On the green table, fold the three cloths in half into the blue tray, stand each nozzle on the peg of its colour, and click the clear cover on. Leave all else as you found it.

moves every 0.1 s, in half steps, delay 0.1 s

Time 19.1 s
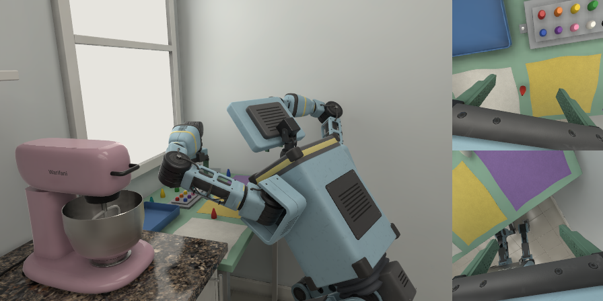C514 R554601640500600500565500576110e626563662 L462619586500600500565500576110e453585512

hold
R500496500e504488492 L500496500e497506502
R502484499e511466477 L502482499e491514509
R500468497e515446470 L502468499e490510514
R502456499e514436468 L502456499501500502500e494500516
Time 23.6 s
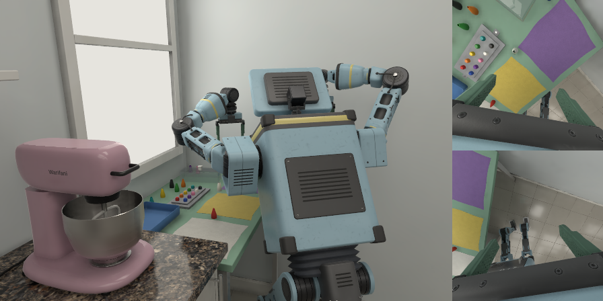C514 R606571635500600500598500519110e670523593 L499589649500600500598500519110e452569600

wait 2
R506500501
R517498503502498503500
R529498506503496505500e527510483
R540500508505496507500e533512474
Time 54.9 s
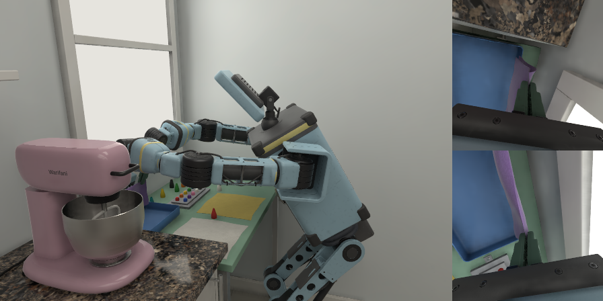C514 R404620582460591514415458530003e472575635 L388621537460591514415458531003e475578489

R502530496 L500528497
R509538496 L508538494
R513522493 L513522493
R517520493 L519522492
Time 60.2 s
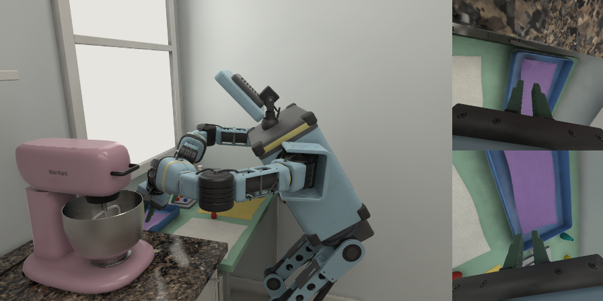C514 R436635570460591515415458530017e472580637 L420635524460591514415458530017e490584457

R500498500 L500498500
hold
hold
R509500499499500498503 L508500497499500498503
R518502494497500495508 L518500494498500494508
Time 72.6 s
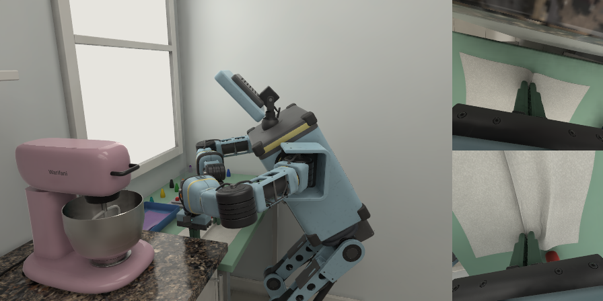C514 R484657556500600500406500535003e472600632 L467657510499600500406500535002e503589444

R498480497 L499480496e505486497
R499474496 L499474496e505484497
R499472496 L497472495e503486498
R498472497 L497472495e503488498
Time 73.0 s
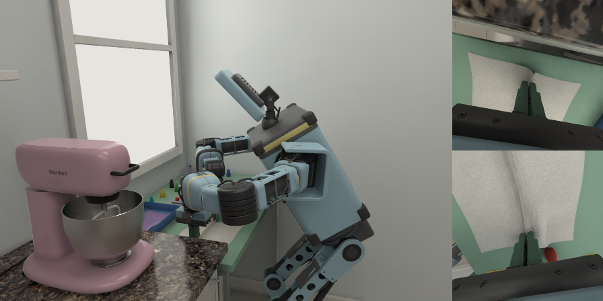C514 R484652555500600500406500535003e472597632 L467652509500600500406500535002e504587444

R498472497 L499472496e505488497
R500470497 L500470497
R502466499 L499466498
R500460500 L499460498
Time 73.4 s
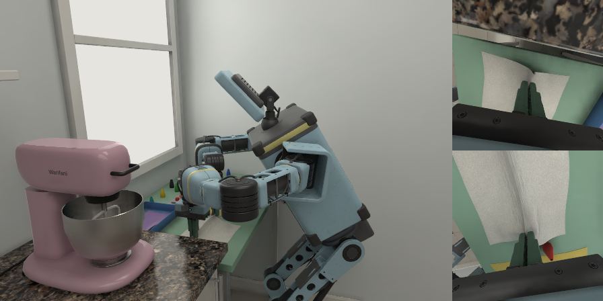C514 R484645555500600500406500535003e471594631 L466646509500600500406500535002e505584443

R500456500e499468496 L499454498
R500452500502500499500 L499454498
R500452500 L499452498
R497452500 L499452498
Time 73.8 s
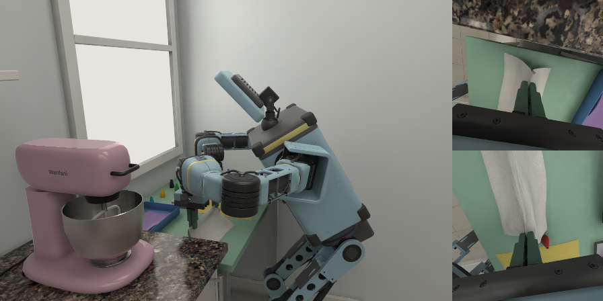C514 R484635554500600500406500535003e471588630 L466636508500600500406500535002e506581443

R494454502 L496452501e497476507
R490454503501500502500 L490454503e494474509
R477458509502500503500 L477458509500500503500
R465462513502498503500 L465462513501498504500
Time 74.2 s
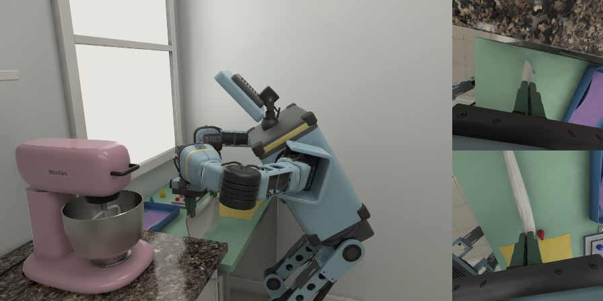C514 R482625555499600500406499535003e472582630 L464625509499600500406499535002e505576444

R451466518502500506500 L451466518502498506500
R442470522503500508500e502462520 L439470521503500508500
R434474525504498509500e508448521 L433472523503500510500
R430474526504498509500 L430474526504498512500
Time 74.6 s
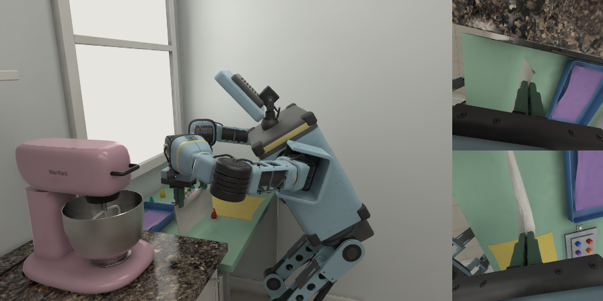C514 R470618559494600502406494534003e472576633 L453618513495600502406495534002e500573449

R425480526504500512500 L428480527504498512500
R424488527504500512500 L427488528504500512500e470488536
R425496526505500511500 L425496526504500512500
R425498526504500512500 L425498526505500514500
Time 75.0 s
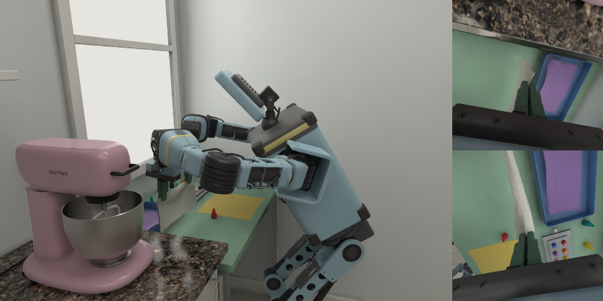C514 R456614564487599505407487533003e473571637 L439614518488599504407487533002e493571457

R424502527504500512500 L427502528505500514500
R424502527505500514500 L425502529505500514500
R425502526505500514500 L425504529505500514500
R425502526504500512500e502494503 L425502526505500514500e473502541
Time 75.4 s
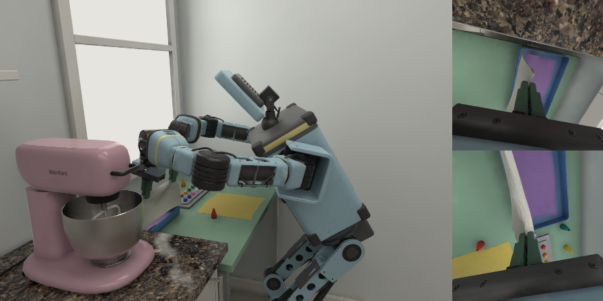C514 R438614571477597508408476532003e473571639 L421614525478597508408476532002e486572465

R425504526504500512500 L425502526505500514500e475498545
R425500526505500514500 L427500528505500514500e477506543
R431500524504500512500 L433500526504500512500e479512542
R437500523504500512500 L437500523504500512500e480508541
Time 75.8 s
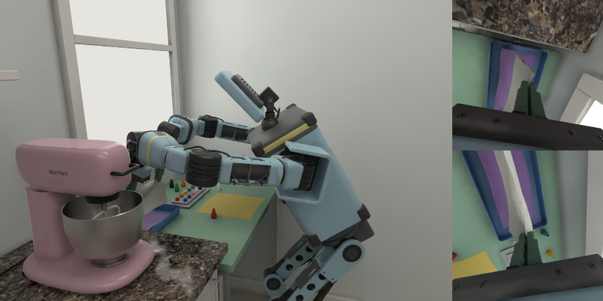C514 R421614577469594511411467532003e473571639 L405614531469594512411467531002e481573475

R445506519504500509500 L445502519503500510500e483508539
R453500516501500509500e496512491 L451500518503500510500e486502535
R460502513503500508500e498514494 L462502515501500509500
R468500513502500506500e497506492 L468498513502500506500
